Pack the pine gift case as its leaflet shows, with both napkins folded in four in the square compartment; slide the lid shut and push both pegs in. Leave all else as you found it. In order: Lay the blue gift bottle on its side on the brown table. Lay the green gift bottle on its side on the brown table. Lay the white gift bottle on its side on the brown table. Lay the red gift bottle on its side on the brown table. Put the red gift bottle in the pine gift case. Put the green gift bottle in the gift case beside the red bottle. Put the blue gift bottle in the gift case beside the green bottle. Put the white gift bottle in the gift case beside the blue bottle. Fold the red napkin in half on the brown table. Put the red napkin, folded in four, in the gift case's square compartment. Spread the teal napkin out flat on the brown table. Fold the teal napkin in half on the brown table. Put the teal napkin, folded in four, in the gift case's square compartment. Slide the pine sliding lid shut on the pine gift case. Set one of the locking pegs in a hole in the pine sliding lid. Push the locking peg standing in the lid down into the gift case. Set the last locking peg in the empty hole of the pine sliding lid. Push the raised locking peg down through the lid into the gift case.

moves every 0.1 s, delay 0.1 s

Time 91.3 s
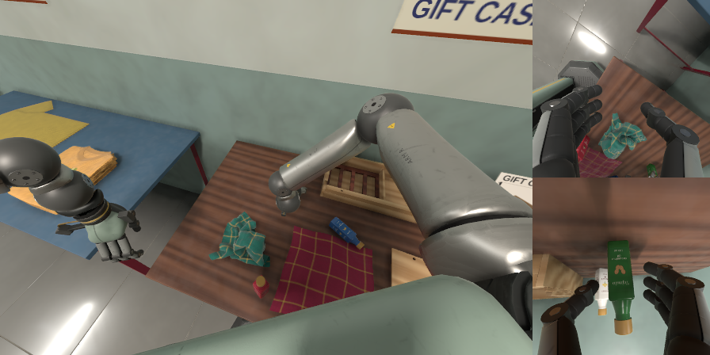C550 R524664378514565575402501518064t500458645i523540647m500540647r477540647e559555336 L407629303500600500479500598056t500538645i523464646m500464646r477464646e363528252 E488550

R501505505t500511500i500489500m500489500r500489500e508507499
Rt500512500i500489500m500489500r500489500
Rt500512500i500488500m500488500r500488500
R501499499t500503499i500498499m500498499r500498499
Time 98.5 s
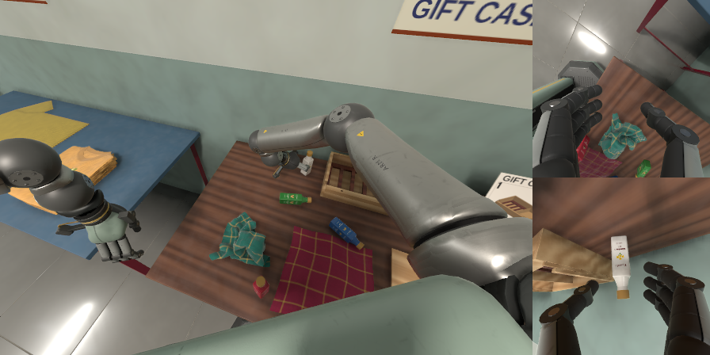C550 R536652403557564552433500574066t500458644i523540647m500541647r477541647e542559334 L407629303499600500479500598056t500538645i523464646m500464646r477464646e363527252 E488550

R502500499
R506505503500499500500
R510511506500498500500
R514516510500498500500
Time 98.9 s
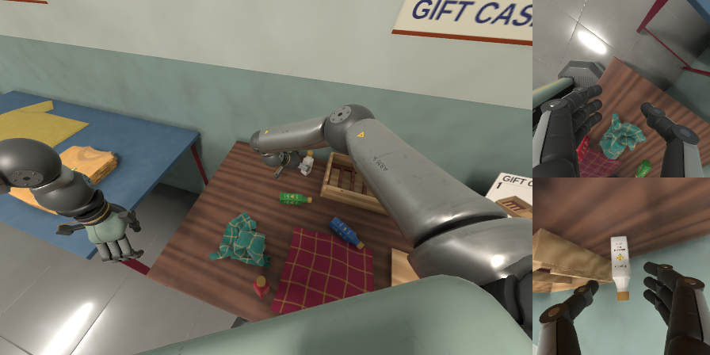C550 R537654404556564553432500573066t500458644i523540647m500541647r477541647e543560334 L407629303500600500479500598056t500538645i523464646m500464646r477464646e364527252 E488550

R517518512500498501500
R517519513e509520498
R515517513501499500500t500502500i500498500m500498500r500498500e508523497
R512515510t500506500i500495500m500495500r500495500e505521496
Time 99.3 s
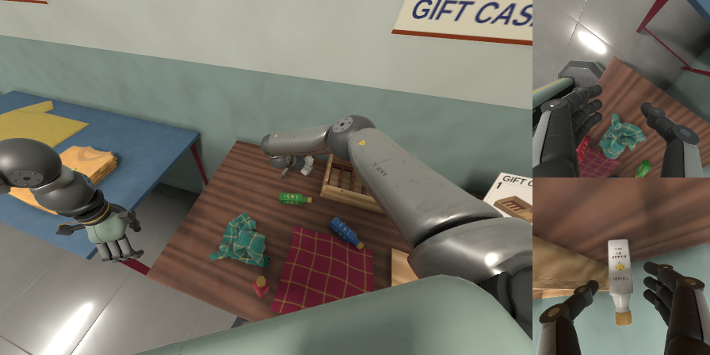C550 R543662410555564553430500572066t500458644i523540647m500541647r477541647e546565334 L407629303500600500479500598056t500538645i523464646m500464646r477464646e363527252 E488550

R509511507t500509500i500491500m500491500r500491500e505516496
R505505503t500511500i500489500m500489500r500489500
Rt500512500i500489500m500488500r500488500
Rt500512500i500488500m500488500r500488500
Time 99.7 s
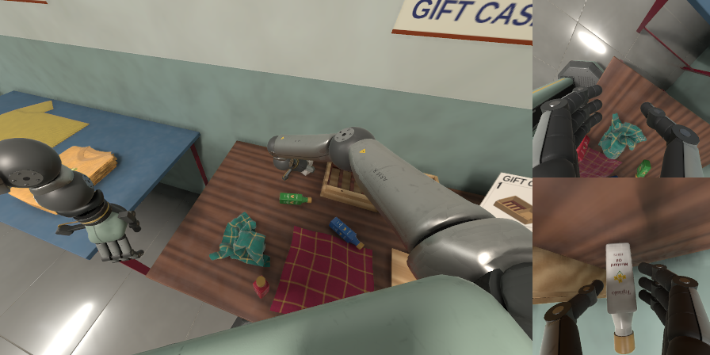C550 R546666412555564554430500572047t500466645i523531647m500531647r477531647e548572333 L407629303500600500479500598056t500538645i523464646m500464646r477464646e363527252 E488550

Rt500502500i500499500m500499500r500499500
Rt500505499i500497499m500498499r500498499
Rt500511496i500494498m500495498r500496498
Rt500518494i500490497m500491497r500491497
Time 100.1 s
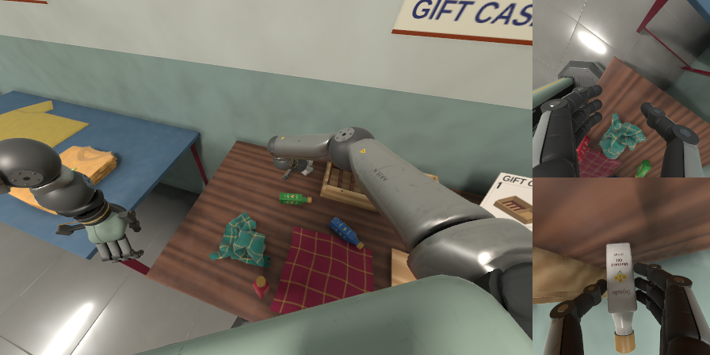C550 R546666412555564554430500571035t500472645i523525647m500525646r477525646e548572333 L407629303500600500479500598056t500538645i523464646m500464646r477464646e363527252 E488550

Rm500491498
Rt500517495i500489497m500490498r500490498
hold
hold
Rr500491498
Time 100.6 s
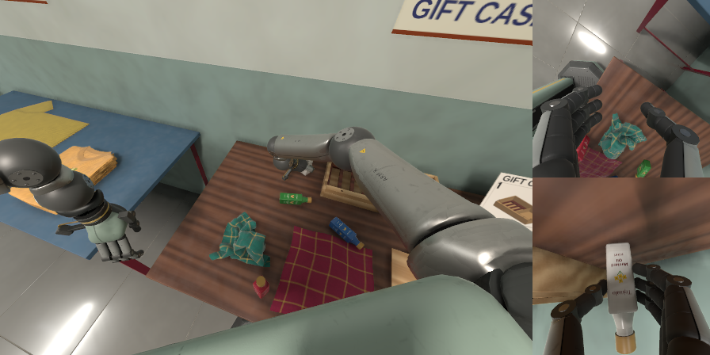C550 R546666412555564554430500571032t500474644i523524646m500524646r477523646e548572333 L407629303500600500479500598056t500538645i523464646m500464646r477464646e363527252 E488550

hold
R502499499
hold
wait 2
R501493499499501504500
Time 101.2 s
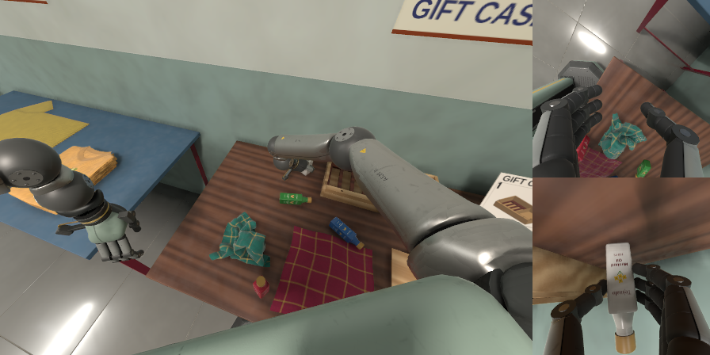C550 R546666412555564554430500571032t500474644i523524646m500524646r477523646e548572333 L407629303500600500479500598056t500538645i523464646m500464646r477464646e363527252 E488550

R501486499497503508500
R502481499496505512500
R500479497495506515500
R498481496494507518500
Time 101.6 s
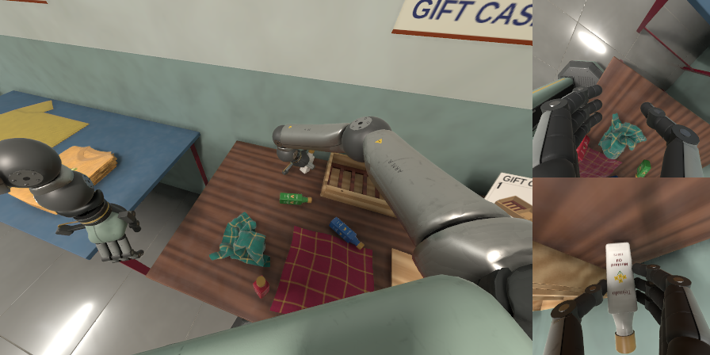C550 R546661412548573548434494575032t500474644i523524646m500524646r477523646e555567334 L407629303500600500479500598056t500538645i523464646m500464646r477464646e363527252 E488550

R494486494494508521500
R491493490494508524500
R488498488493509527500
R487501487493509528500e531501495
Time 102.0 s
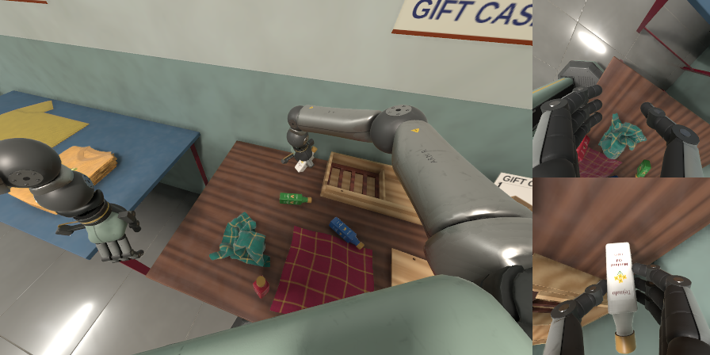C550 R543657409527589536448482583032t500474644i523524646m500524646r477523646e568560334 L407629303500600500479500598056t500538645i523464646m500464646r477464646e363527252 E488550

R486502486493509528500
R486502486492510527500
R486503486491510528500
R486504487490509527500
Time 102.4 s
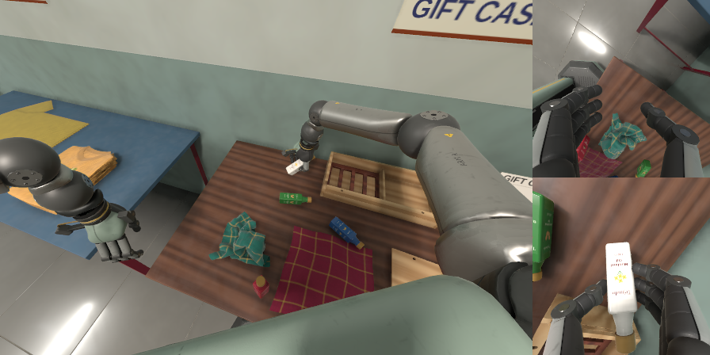C550 R535658403493597523470476592032t500474644i523524646m500524646r477523646e583562331 L407629303500600500479500598056t500538645i523464646m500464646r477464646e363527252 E488550

R487505486489509526500
R486505486488510526500
R487506487488510526500
R489511488488509524500
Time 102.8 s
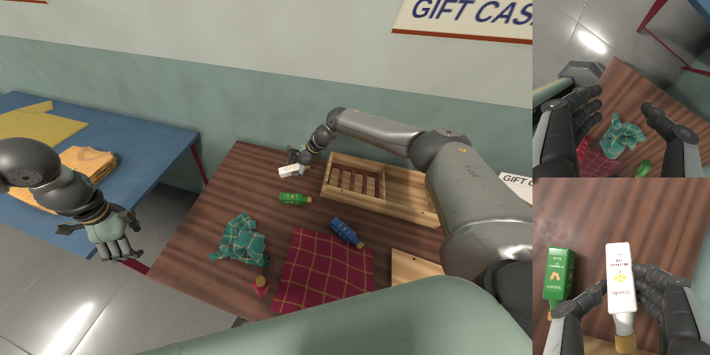C550 R528661398459590511492484598032t500474644i523524646m500524646r477523646e591569327 L407629303500600500479500598056t500538645i523464646m500464646r477464646e363527252 E488550

R491517490490507520500
R495522494493506513500
R498524497496505507500
R500520498497503504500
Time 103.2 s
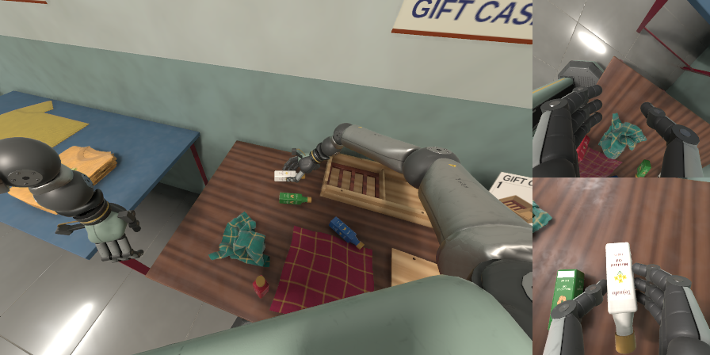C550 R525669394438578505505498600032t500474644i523524646m500524646r477523646e591579324 L407629303499600500479500598056t500538645i523464646m500464646r477464646e363527252 E488550

R500514499498502503500
R501507498
R500501498
hold
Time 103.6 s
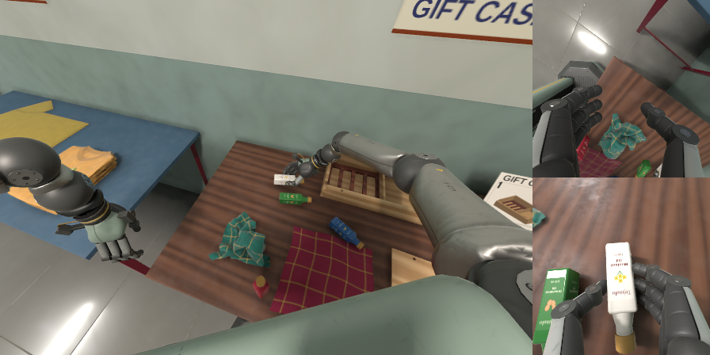C550 R525674394436576505508500600032t500474644i523524646m500524646r477523646e588583324 L407629303499600500479500598056t500538645i523464646m500464646r477464646e363527252 E488550

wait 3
R499498499
hold
hold
R501499499
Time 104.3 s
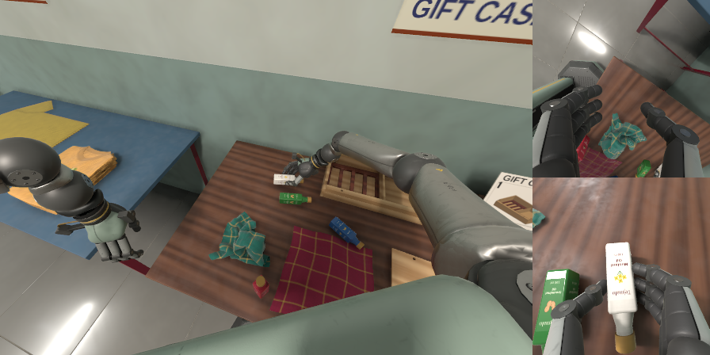C550 R525674394436576505508500600032t500474644i523524646m500524646r477523646e587583324 L407629303499600500479500598056t500538645i523464646m500464646r477464646e363527252 E488550

hold
Rt500513496i500493498m500493498r500493498
R500499499t500504499i500498500m500498500r500498500
Rt500499500i500501500m500501500r500501500
R500499498
Ri500501500m500501500r500501500
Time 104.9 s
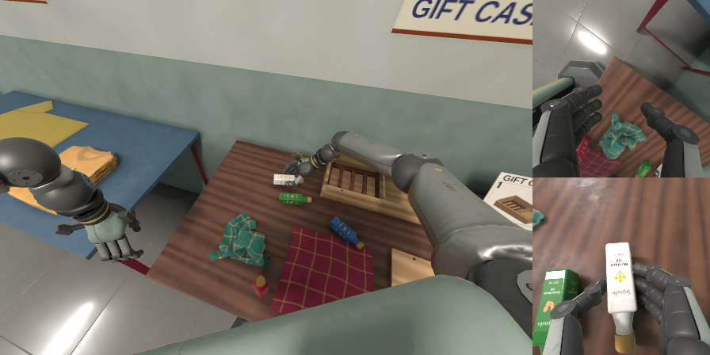C550 R524675395436576505508500600035t500473644i523525647m500525646r477525646e587583324 L407629303499600500479500598056t500538645i523464646m500464646r477464646e363527252 E488550

Rt500499500m500501500r500501500
Rt500497500i500503500m500503500r500503500
Rt500493500i500507500m500508500r500507500
R501498499t500489500i500510500m500510500r500510500
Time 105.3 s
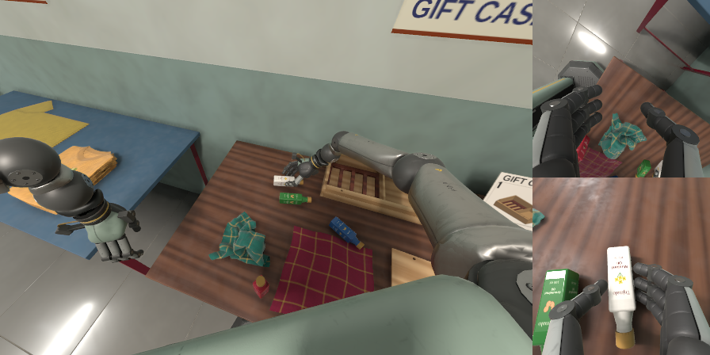C550 R524675394436576505508500600039t500471644i523527647m500527647r477527646e587583324 L407629303499600500479500598056t500538645i523464646m500464646r477464646e363527252 E488550

R503491498t500491500i500509500m500509500r500509500
R506483498e510489500
R508473497
R509468494502497500500r500502500
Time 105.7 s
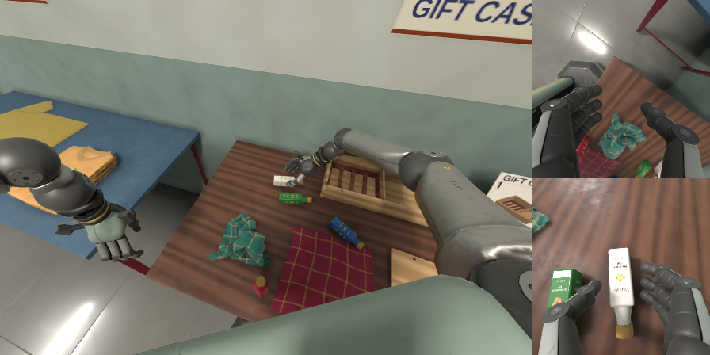C550 R526670394436577505508500600057t500462644i523536647m500537647r477536646e590581323 L407629303499600500479500598056t500538645i523464646m500464646r477464646e363527252 E488550

R506469486507490501500t500496500i500504500m500504500r500505500
R503474478512482502500r500504500
R499483473515476503500
R496490470517474503500
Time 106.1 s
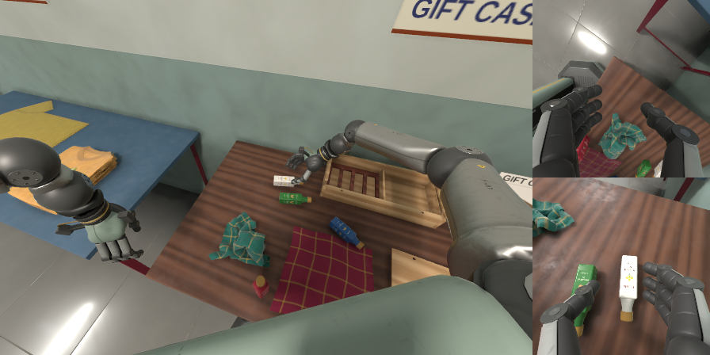C550 R528658388434575503489487599063t500459644i523540647m500540647r477540646e601575320 L407629303499600500479500598056t500538645i523464646m500464646r477464646e363527252 E488550

R494494469517473503500
R494494469517473503500
R494493470518473503500e509490495
R494493470518473503500e507489498
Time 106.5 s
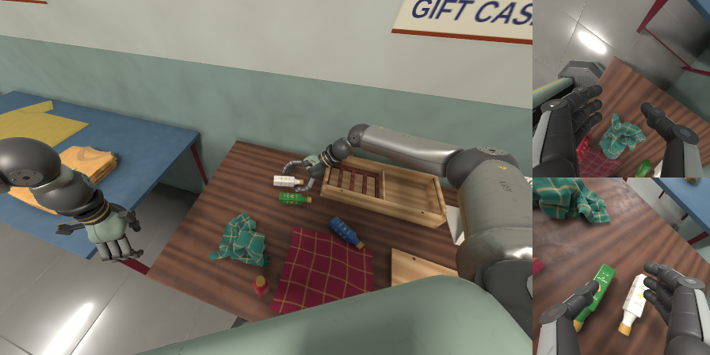C550 R526655376431572494454462580065t500458644i523540647m500540647r477540646e608572316 L407629303499600500479500598056t500538645i523464646m500464646r477464646e363527252 E488550

R494493470518473503500
R494494469517474503500
R494493469518474504500
R494493469518473504500
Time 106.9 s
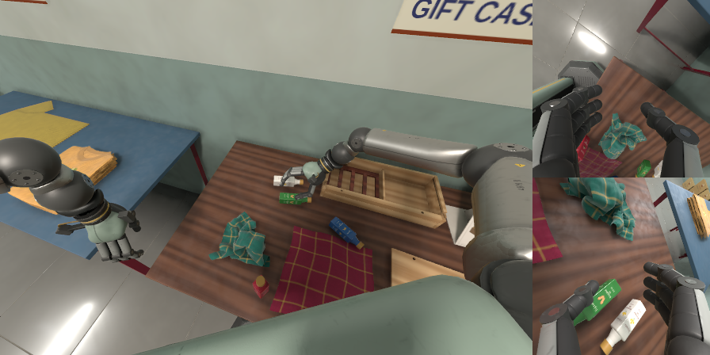C550 R523653363431571486431442544065t500458644i523540647m500540647r477540646e612568314 L407629303499600500479500598056t500538645i523464646m500464646r477464646e363527252 E488550

R494493470518474505500
R494493469518474506500
R495493469519474506500
R494493470519474507500e504492498
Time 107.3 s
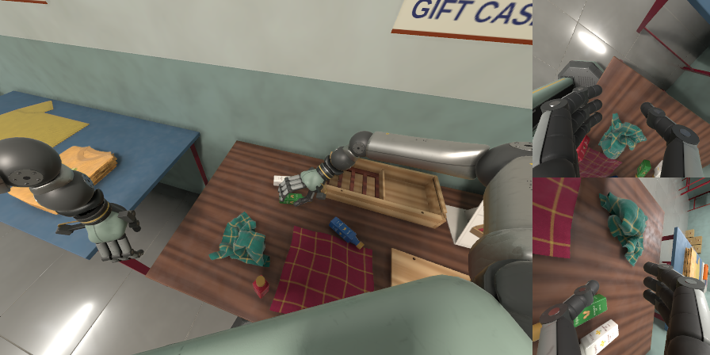C550 R521650350433571478428431498065t500458644i523540647m500540647r477540646e615565312 L407629303499600500479500598056t500538645i523464646m500464646r477464646e363527252 E488550

R494493469518474508500e503492499
R494493469518475509500
R494493470518476509500
R495494470518475510500
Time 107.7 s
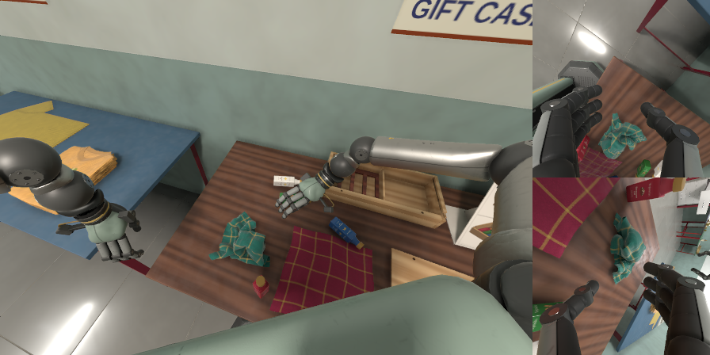C550 R519647337433569472446430454065t500458644i523540647m500540647r477540646e618562310 L407629303499600500479500598056t500538645i523464646m500464646r477464646e363527252 E488550

R494494470518475511500
R494494470517475511500
R494493469517475511500
R494493470517475512500
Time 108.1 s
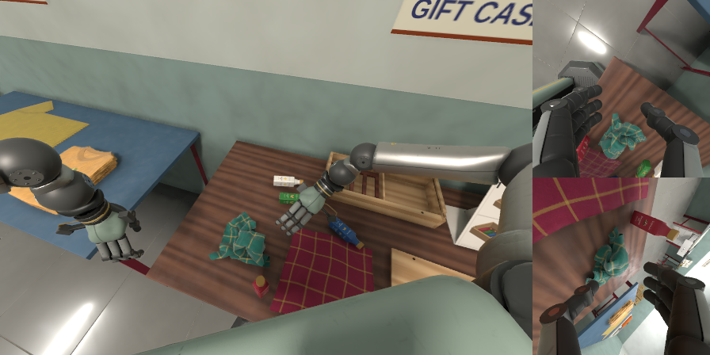C550 R516645324434567465481440422065t500458644i523540647m500540647r477540646e620561308 L407629303499600500479500598056t500538645i523464646m500464646r477464646e363527252 E488550

R495493470517476513500
R495493471517476513500e499494502
R494494470517475512500e497494503
R493494470517475512500e496497504
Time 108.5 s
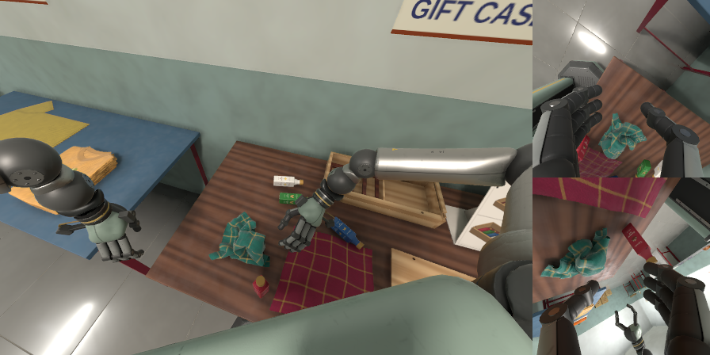C550 R514642312436564458522462410065t500458644i523540647m500540647r477540646e621560307 L407629303499600500479500598056t500538645i523464646m500464646r477464646e363528253 E488550

R494495470516475512500
R494497471516477512500
R492508472514480511500
R491519475511484508500
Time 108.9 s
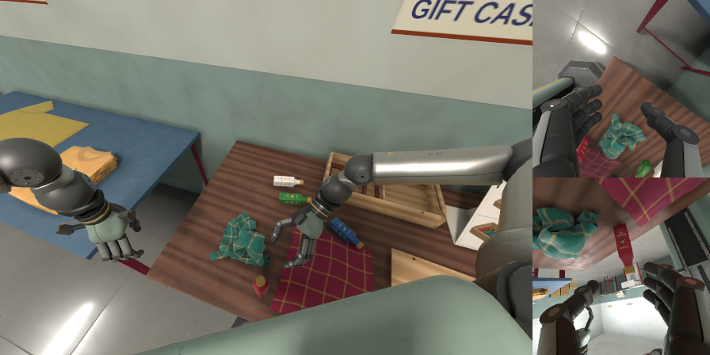C550 R511641299441564451558491419065t500458644i523540647m500540647r477540646e619559309 L407629303499600500479500598056t500538645i523464646m500464646r477464646e363527253 E488550

R492525484506491504500
R494526492
R497516497
R500505498
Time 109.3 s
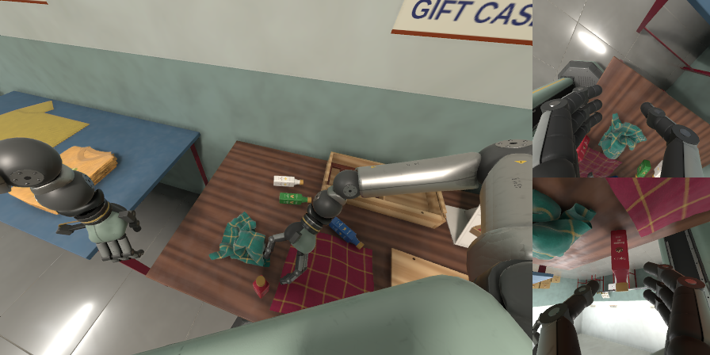C550 R508652293444565449567500426065t500458644i523540647m500540647r477540646e614565313 L407629303499600500479500598056t500538645i523464646m500464646r477464646e363527253 E488550

hold
hold
hold
hold
R500500500
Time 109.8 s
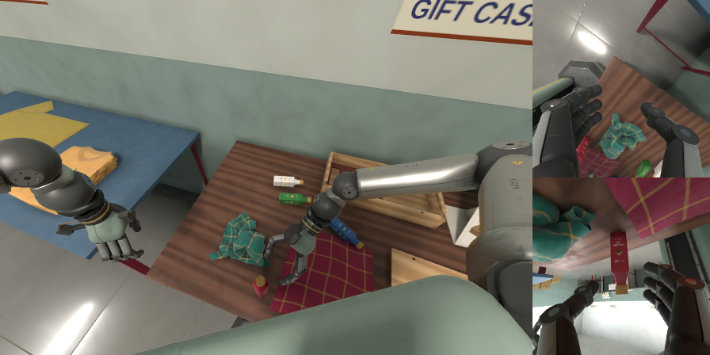C550 R508652293443565449567500426065t500458644i523540647m500540647r477540646e614566313 L407629303499600500479500598056t500538645i523464646m500464646r477464646e363527253 E488550

hold
hold
hold
R497506496
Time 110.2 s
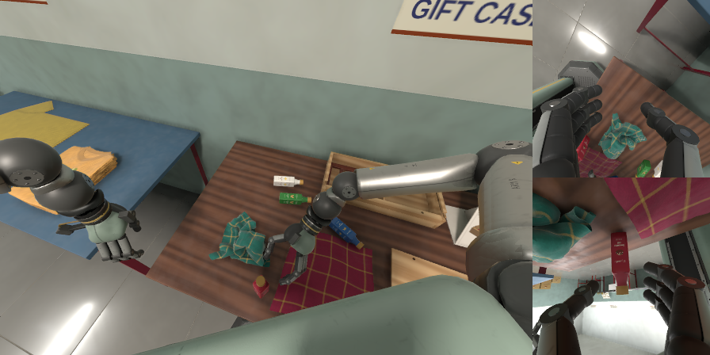C550 R508652293443565449567500426065t500458644i523540647m500540647r477540646e614566313 L407629303499600500479500598056t500538645i523464646m500464646r477464646e363527253 E488550

R493513493
R490520490e486512509
R487524488e484515509
R486522488e483517508
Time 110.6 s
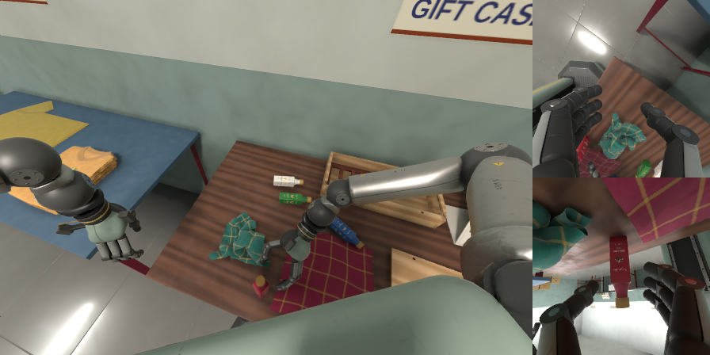C550 R505657290444565449567500426065t500458644i523540647m500540647r477540646e610569316 L407629303499600500479500598056t500538645i523464646m500464646r477464646e363527253 E488550

R486520487t500502500i500498500m500498500r500498500e484516507
R489516488t500506500i500495500m500495500r500495500
R491511491t500509500i500491500m500491500r500491500
R496506496t500511500i500489500m500489500r500489500
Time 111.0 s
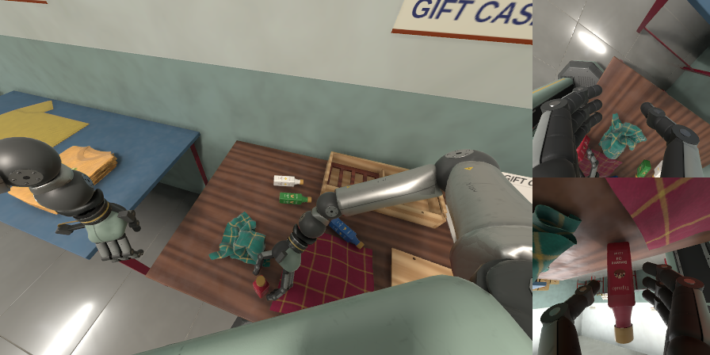C550 R499667285444565449567500426059t500461644i523537647m500538647r477538646e604575318 L407629303499600500479500598056t500538645i523464646m500464646r477464646e363527252 E488550

Rt500512500i500488500m500488500r500488500
R501499499t500511500i500488500m500488500r500488500
Rt500501500i500499500m500499500r500499500
Rt500507498i500497499m500497499r500497499
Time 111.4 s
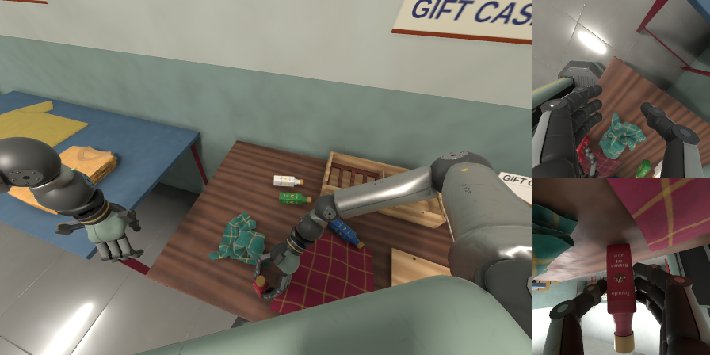C550 R498668284444565449567500426035t500472645i523525647m500525647r477525647e602577318 L407629303499600500479500598056t500538645i523464646m500464646r477464646e363527252 E488550

Rt500514496i500494498m500494498r500494498
Rt500519494i500490497m500490497r500490497
hold
Ri500489497m500489497r500489497
hold
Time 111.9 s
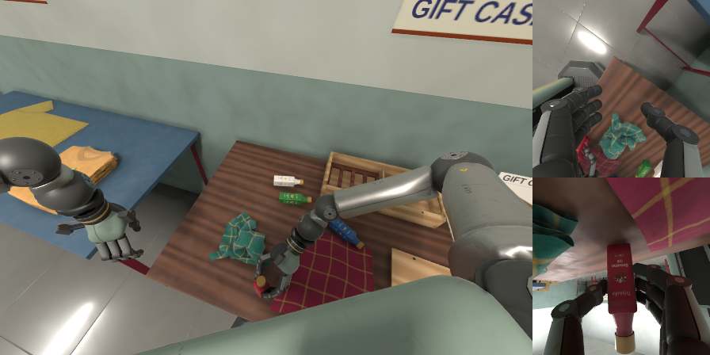C550 R498668284444565449567500426032t500475644i523524646m500524646r477524646e603577318 L407629303500600500479500598056t500538645i523464646m500464646r477464646e363527252 E488550

Rr500490498
Rt500517495m500490498
hold
R500496499502497502500
R500492499505494504500
R500488499509490506500
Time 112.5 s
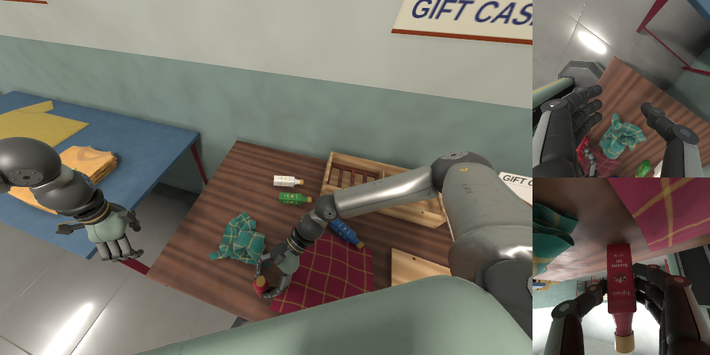C550 R498667284444565449568501427032t500475644i523524646m500524646r477524646e603576319 L407629303499600500479500598056t500538645i523464646m500464646r477464646e363527252 E488550

R501485500510488507500
R501479504509490505500
R501476509506496502500
R501480513497507495500
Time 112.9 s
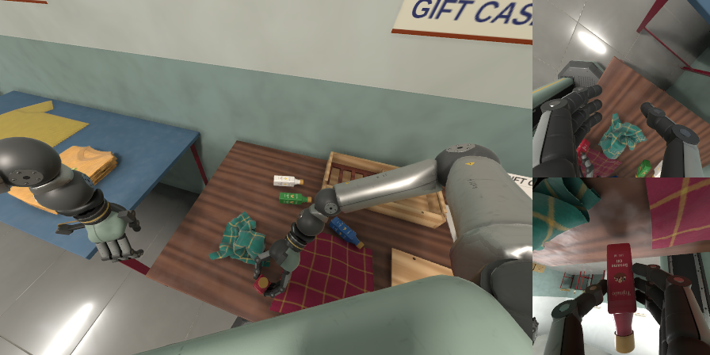C550 R498661285446567449578516439032t500475644i523524646m500524646r477524646e603572320 L407629303499600500479500598056t500538645i523464646m500464646r477464646e363527252 E488550

R502487516488518489500
R502491518485523486500
R502492518484524485500
R501492518484524485500e502494500
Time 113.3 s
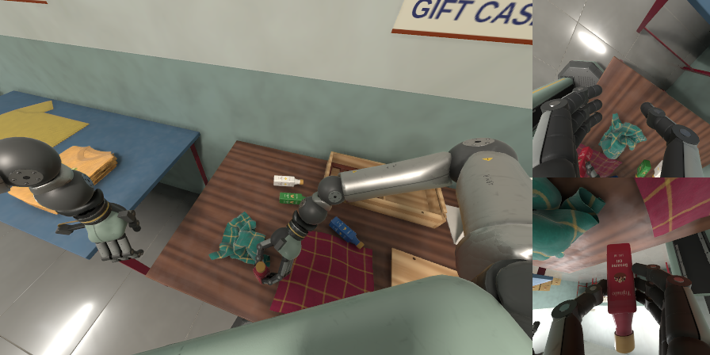C550 R499655292445568452564498423032t500475644i523524646m500524646r477524646e606568319 L407629303499600500479500598056t500538645i523464646m500464646r477464646e363527252 E488550

R501492517484523485500e502494500
R501492518484523486500e501496500
R501493518484524486500e501496500
R502493518484524486500
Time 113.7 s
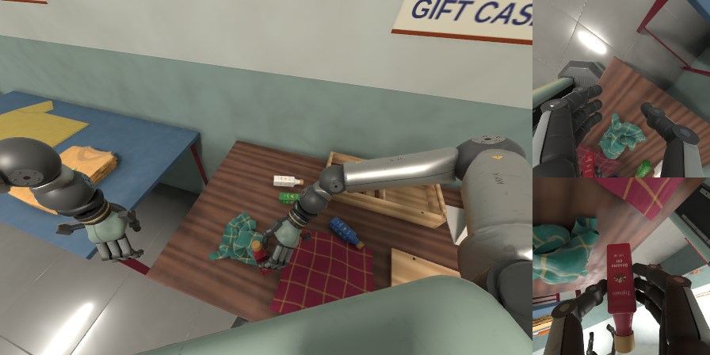C550 R499652301444570456530468410032t500474644i523524646m500524646r477524646e607566318 L407629303500600500479500598056t500538645i523464646m500464646r477464646e363527252 E488550

R502494517484524486500
R502496518484524486500
R501497518484524486500
R501498518483525487500
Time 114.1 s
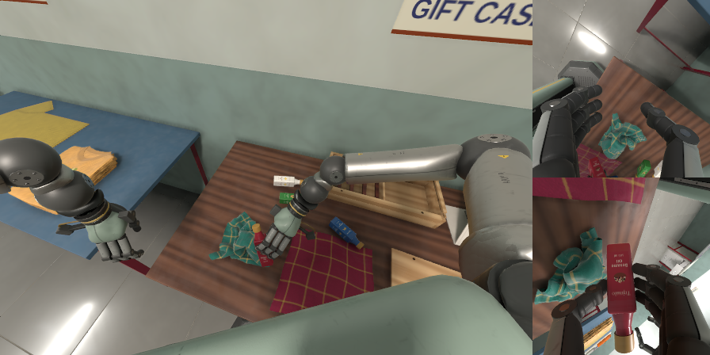C550 R499650309444572460488445417032t500474644i523524646m500524646r477524646e608565318 L407629303499600500479500598056t500538645i523464646m500464646r477464646e363527252 E488550

R501499517483525487500
R501500517484524488500
R501501518484524488500
R502502518484525488500
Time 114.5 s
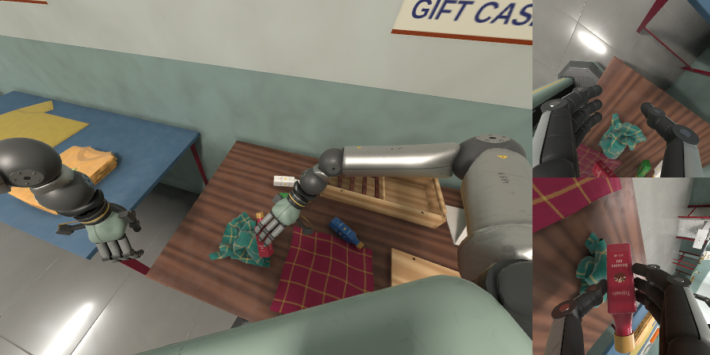C550 R499649316444574463454434440032t500474644i523524646m500524646r477524646e607566319 L407629303499600500479500598056t500538645i523464646m500464646r477464646e363527252 E488550

R502504518484525488500e495502503
R501505518484526489500e494502504
R501506518484526489500
R502508518484526489500
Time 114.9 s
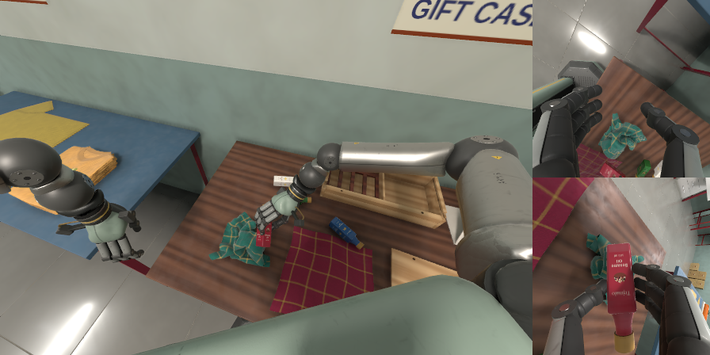C550 R500651325444576466424437485032t500474644i523524646m500524646r477524646e605567319 L407629303499600500479500598056t500538645i523464646m500464646r477464646e363527252 E488550

R502509518484526489500
R501509518484526490500
R501509518484526490500
R502509518485526490500t500518494i500491498
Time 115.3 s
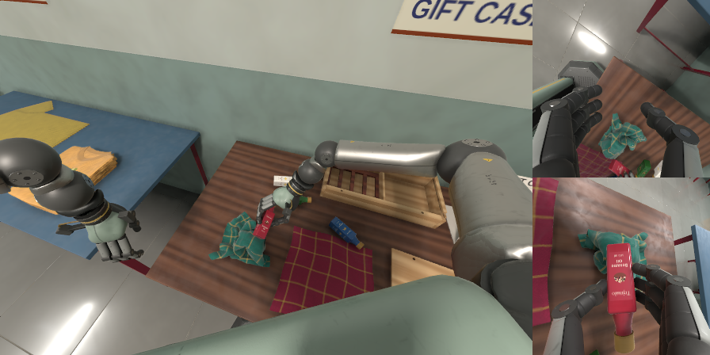C550 R500655333444577470418452530032t500474644i523524646m500524646r477524646e603571320 L407629303499600500479500598056t500538645i523464646m500464646r477464646e363527252 E488550

R502510518485526489500
R501509518485526490500
R501510517484526490500e488505506
R501514516485524492500
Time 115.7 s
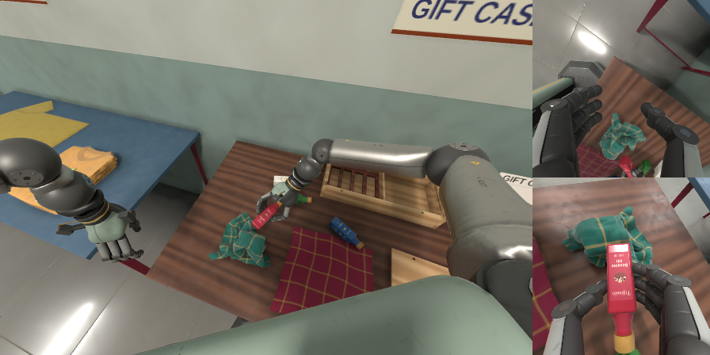C550 R501660341445580474432476569032t500474644i523524646m500524646r477524646e600574321 L407629303499600500479500598056t500538645i523464646m500464646r477464646e363527252 E488550

R501518514487520494500
R501523508490513497500
R501525503493507501500
R501522500496503502500
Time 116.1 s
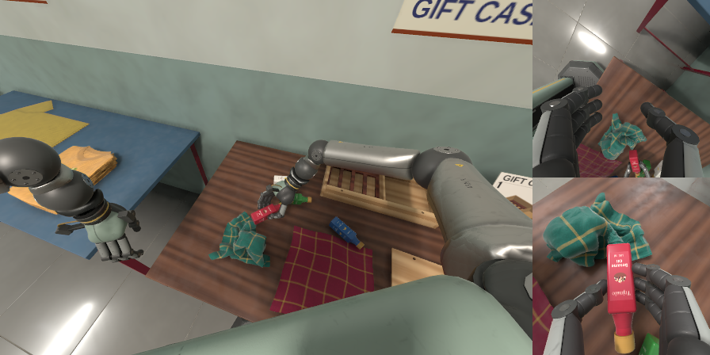C550 R501668347445580474453497588032t500475644i523524646m500524646r477524646e595578322 L407629303499600500479500598056t500538645i523464646m500464646r477464646e363527252 E488550

R502516499498502502500
R501507499
hold
hold
